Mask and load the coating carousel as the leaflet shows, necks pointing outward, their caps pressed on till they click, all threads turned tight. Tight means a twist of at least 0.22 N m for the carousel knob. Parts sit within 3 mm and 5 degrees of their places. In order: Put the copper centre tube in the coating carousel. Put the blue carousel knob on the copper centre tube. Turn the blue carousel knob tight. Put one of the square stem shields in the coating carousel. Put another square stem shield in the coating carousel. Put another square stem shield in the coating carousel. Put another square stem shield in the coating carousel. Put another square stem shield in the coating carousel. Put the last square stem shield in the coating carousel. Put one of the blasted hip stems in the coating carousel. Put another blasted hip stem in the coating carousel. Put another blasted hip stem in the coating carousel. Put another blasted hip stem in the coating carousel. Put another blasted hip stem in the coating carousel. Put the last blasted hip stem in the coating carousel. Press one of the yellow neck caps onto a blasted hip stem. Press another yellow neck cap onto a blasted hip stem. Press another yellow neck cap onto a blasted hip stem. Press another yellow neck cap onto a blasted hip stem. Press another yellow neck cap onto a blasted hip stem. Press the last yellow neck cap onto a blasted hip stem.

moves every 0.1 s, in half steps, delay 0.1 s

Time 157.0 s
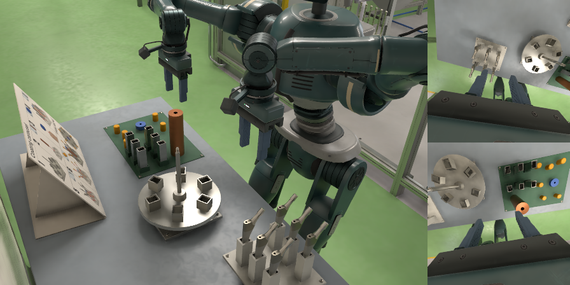C535 R476659533500600500445500583070e462610606 L526640435499600500443499582043e600580423

R487568572500506500500 L558586503500504500500e546558472
R489566568502506500500 L558586505500504498500e546564474
R492560550 L560586505500504498500e548572476
R494548530500502500500 L558586503500504500500e550570482
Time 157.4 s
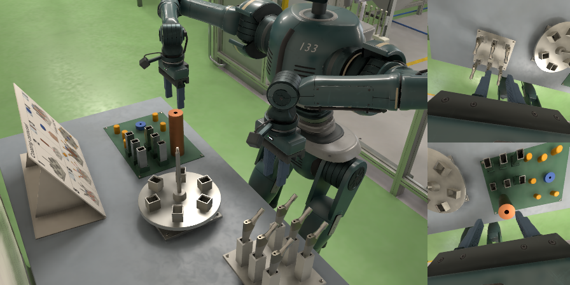C535 R474674548500600500448500585070e470618623 L539660436499600500445500584033e611593416

R498530514 L558586503e548570490
R500514504 L554584503500502500500e546564496
L538572502500504500500e532550498
L524556502e516538500
